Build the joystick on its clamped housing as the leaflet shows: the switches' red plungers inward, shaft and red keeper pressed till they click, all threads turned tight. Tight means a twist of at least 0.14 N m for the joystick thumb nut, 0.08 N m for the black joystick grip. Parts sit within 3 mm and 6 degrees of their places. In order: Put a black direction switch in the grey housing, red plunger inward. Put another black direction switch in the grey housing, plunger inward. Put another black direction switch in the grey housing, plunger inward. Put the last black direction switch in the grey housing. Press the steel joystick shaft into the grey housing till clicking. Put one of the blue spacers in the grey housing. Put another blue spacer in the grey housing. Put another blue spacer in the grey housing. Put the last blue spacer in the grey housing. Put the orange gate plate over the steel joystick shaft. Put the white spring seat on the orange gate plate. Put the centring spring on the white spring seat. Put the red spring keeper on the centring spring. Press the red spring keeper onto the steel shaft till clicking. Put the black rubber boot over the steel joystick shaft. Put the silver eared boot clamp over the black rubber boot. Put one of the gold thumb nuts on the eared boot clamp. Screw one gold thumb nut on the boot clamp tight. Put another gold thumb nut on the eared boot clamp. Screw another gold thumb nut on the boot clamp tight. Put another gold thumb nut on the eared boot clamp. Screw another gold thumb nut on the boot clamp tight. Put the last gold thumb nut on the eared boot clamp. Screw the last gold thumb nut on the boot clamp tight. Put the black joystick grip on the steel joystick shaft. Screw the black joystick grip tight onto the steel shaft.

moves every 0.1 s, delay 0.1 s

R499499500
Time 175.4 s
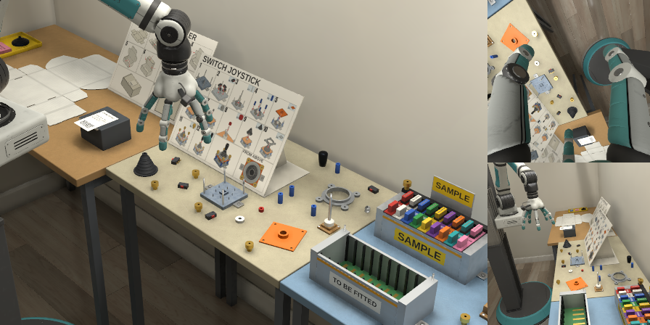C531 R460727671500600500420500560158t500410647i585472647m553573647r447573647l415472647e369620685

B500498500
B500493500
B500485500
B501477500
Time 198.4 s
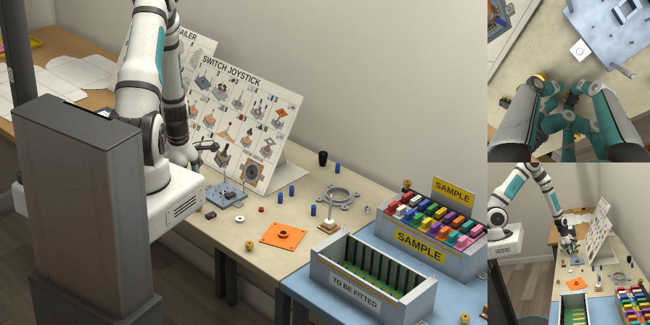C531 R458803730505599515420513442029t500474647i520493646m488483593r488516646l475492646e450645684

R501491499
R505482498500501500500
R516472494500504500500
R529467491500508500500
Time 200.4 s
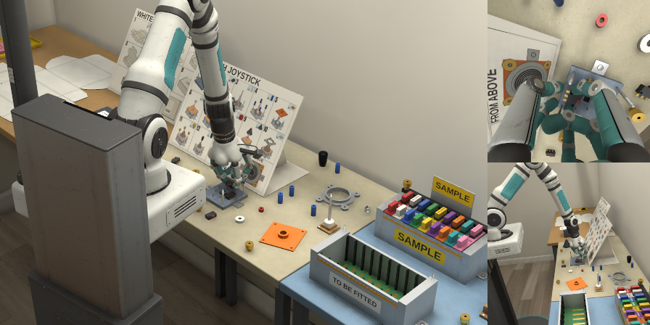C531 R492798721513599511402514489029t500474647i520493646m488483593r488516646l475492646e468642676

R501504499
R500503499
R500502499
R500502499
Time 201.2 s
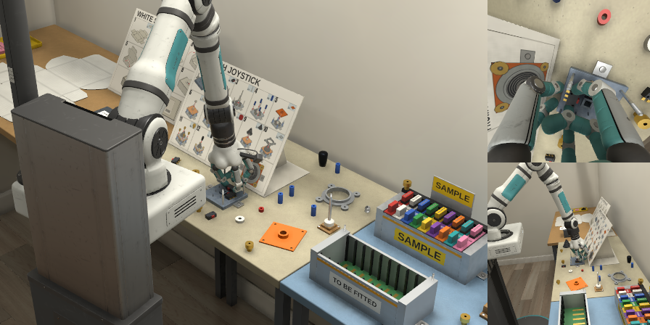C531 R492800721513599511401514490029t500474647i520493646m488483593r488517646l475492646e468644678

Ri510497500
Ri509497499
Ri504498500r498503501
Ri499500501r501499501
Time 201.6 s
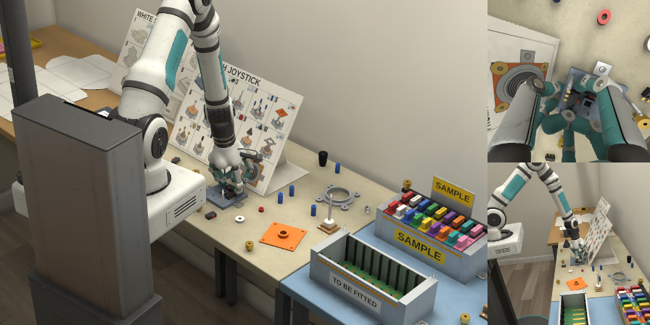C531 R492800721513599511401514490035t500474647i528490646m488483593r482524646l475492646e468644678

Ri497501501
Rr502498501
Ri496502500
Ri496502500
Rr501499500
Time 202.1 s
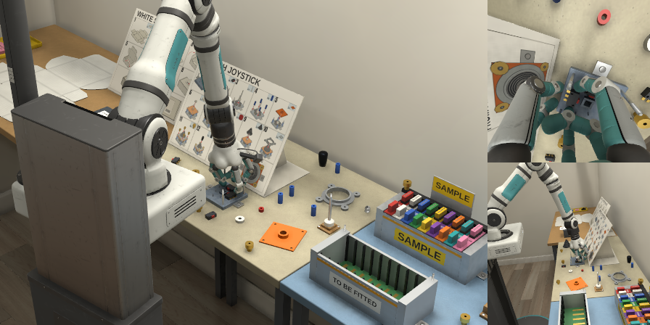C531 R492800721513599511401514490033t500474647i525492647m488483593r484522647l475492646e468644678

Ri501500500r501498500
hold
R501498498t500499500i503499500m506509526r499501500l499500500
R501493498t500496500i505498500m528538552r497504500l497499500
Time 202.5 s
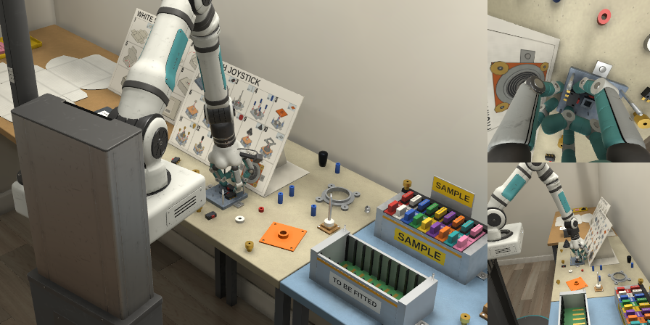C531 R492800721513599511401514490032t500474647i525492647m489484598r485521647l475492646e468644677

R499485499m528538548
R494472502m523532528
R487464507499499500500m512516509
R475471518499499501500
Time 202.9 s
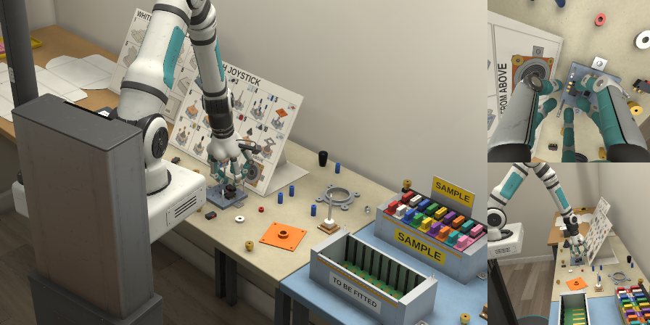C531 R489789723513599511402514489041t500470647i529491647m516521645r482524647l472491646e464637672

R464483529499498502500
R460495535498498502500
R460502537498498502500
R461504539497496503500
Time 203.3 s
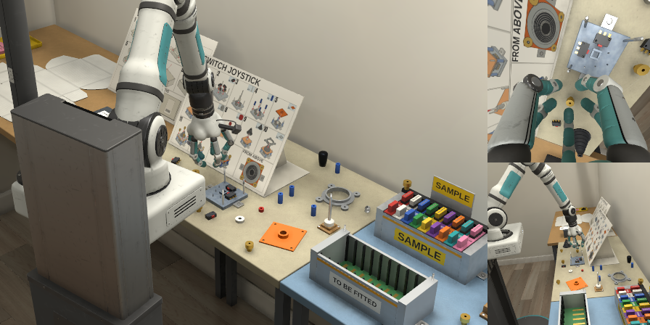C531 R473786738510599508402511486044t500470647i529491647m518524646r482525647l472491646e454639677

R462504539497495504500
R463505539496494505500
R466506538496494505500
R473513531497495504500
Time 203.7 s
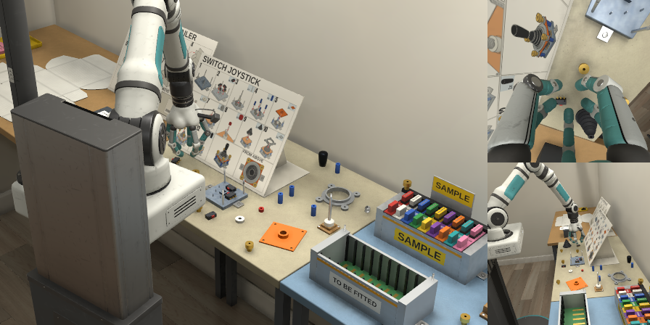C531 R456788755504600502403504477044t500470647i529491647m518524647r482525647l472491646e448649687

R480520523498496504500
R489519513
R496515504500499501500
R499507499
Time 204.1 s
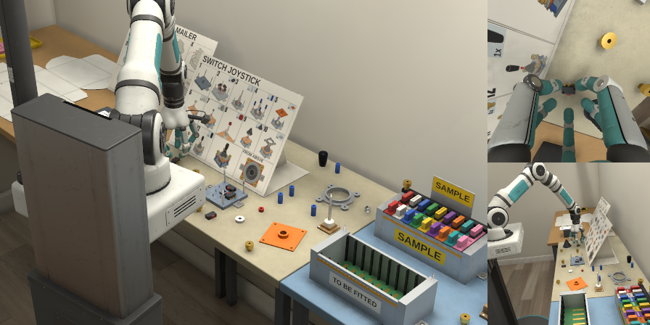C531 R450797762500600500404500473044t500470647i529491647m518524647r482525647l472491646e446658694

hold
R501499499
hold
Rt500496500i504499500m499499500r506492501l501500500
Rr506492500
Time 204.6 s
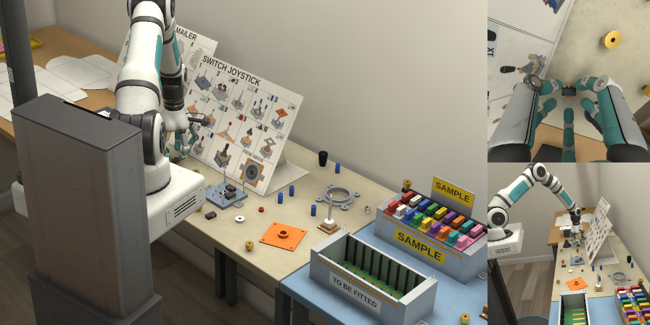C531 R450797762500600500404500473044t500470647i529491647m518524647r482524647l472491646e446659694

Rr511484491
Rr511484490
Rt500499500r511485489
Rr510486488
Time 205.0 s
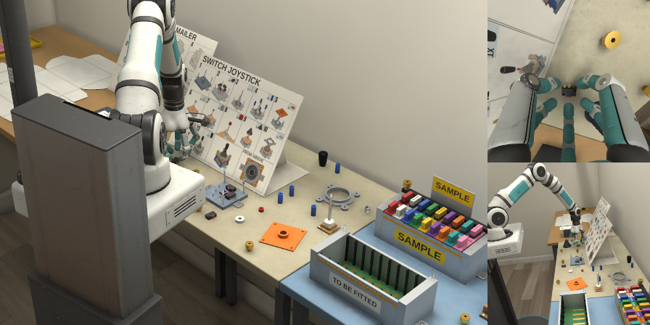C531 R450797762500600500404500473032t500466647i533490647m517523646r494508640l473491646e446659694

Rr510487487
Rr509488486
Rr508489485
Rr507490484
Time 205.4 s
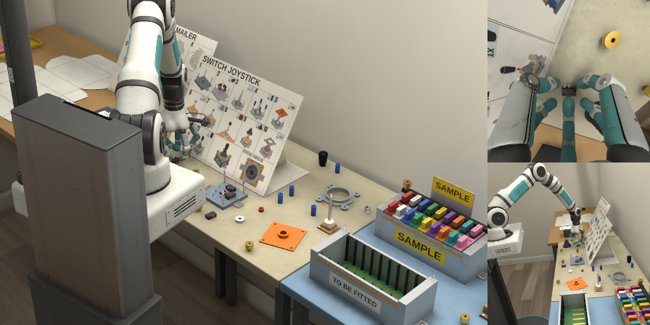C531 R450797762500600500404500473031t500465647i533490647m517523646r504494627l473491646e446659694

Rr507491483
Rr505494486
Rr502497489
R500500498r501499491
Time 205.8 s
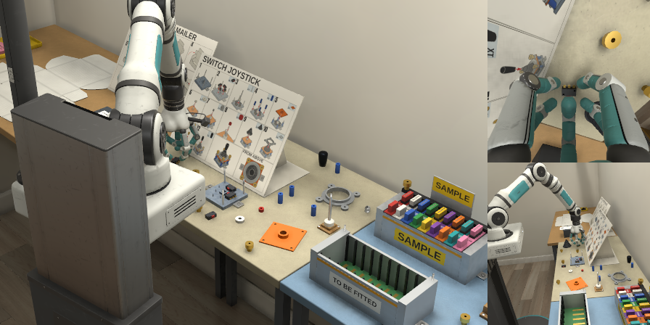C531 R450797762500600500404500473040t500465647i533490647m517523646r513483606l473491646e446659694

R501504498500502500500r500500493
R503509497500504500500r500500493
R502511498r499501493
R501510499
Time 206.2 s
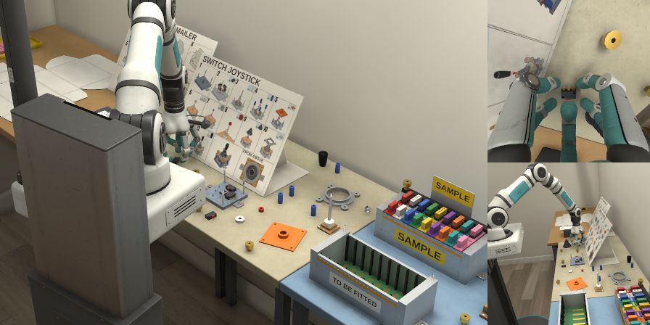C531 R451800762500600500403500476040t500465647i533490647m517523646r513483598l473491646e447660695

R500506499
hold
hold
hold
hold
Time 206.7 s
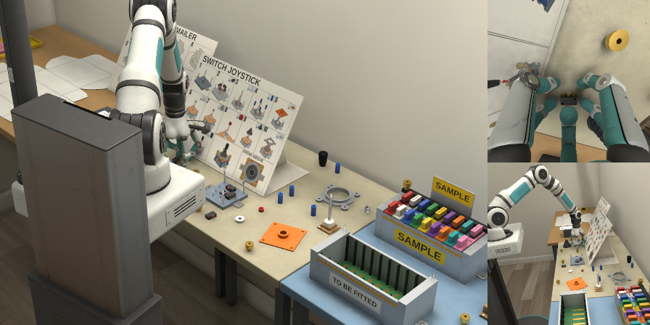C531 R451803762500600500403500477040t500465647i533490647m517523646r512483593l473491646e447662696

Rm495494500l508503500
hold
hold
hold
Rm498497500l503501500
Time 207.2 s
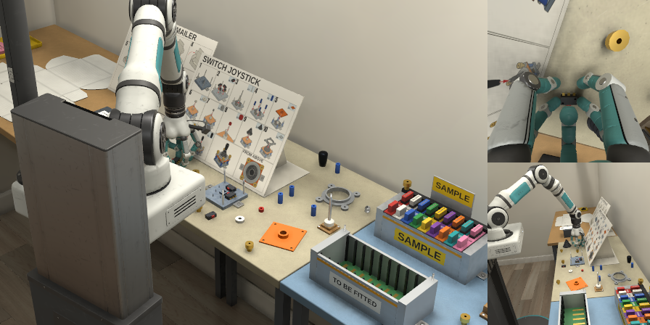C531 R451803762500600500403500477035t500465647i533490647m513517647r512483593l479493647e447662696

Rm497496499l504501499
Rm496495499l505502499
Rm496495498l506502498
Rm495495497l507503497
Rm494495496l507504496
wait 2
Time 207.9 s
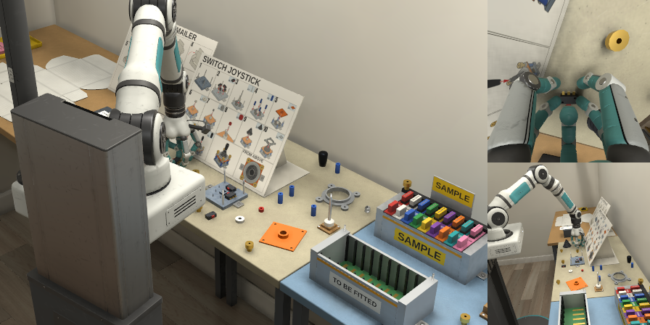C531 R451803762500600500403500477034t500465647i533490647m513516647r512483593l481493647e447662696

R501493498
R503485496500503500500
R509477486500511500500
R514473474500519500500
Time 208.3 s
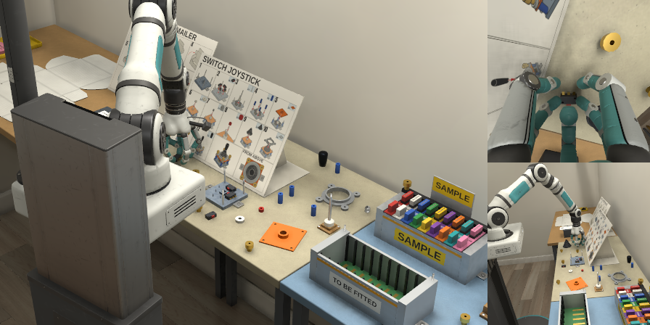C531 R453797760500600500401500484034t500465647i533490647m513516647r512483593l481493647e448657693

R518475465500525500500
R521480459500529500500
R521485457500532500500
R521487458500534500500
